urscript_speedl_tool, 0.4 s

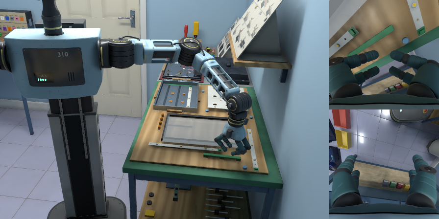R -639 662 736, 0 100 0, 99 0 12, 112, tips 19 -66 131, 19 66 131, -19 66 131, -19 -66 131. L 272 707 969, -1 100 0, 74 1 -67, 19, tips 19 18 109, 19 -17 109, -19 -17 109, -19 18 109. Base. Camera 777, 1 47 88, 100 -2 0

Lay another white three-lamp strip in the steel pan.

speedl(in_tool([0.000, 0.001, 0.000, 0.00, 0.00, 0.00]), a=5) # right
rq_move(0) # right
set_thumb([0.000, 0.000, 0.000]) # right
set_index([0.000, 0.000, 0.000]) # right
set_middle([0.000, 0.000, 0.000]) # right
set_ring([0.000, 0.000, 0.000]) # right
speedl(in_tool([0.193, 0.105, 0.067, 0.03, 0.01, -1.04]), a=5) # left
rq_move(212) # left
set_thumb([0.000, 0.000, 0.000]) # left
set_index([0.000, 0.000, 0.000]) # left
set_middle([0.000, 0.000, 0.000]) # left
set_ring([0.000, 0.000, 0.000]) # left
set_base([0.000, 0.000, 0.000])
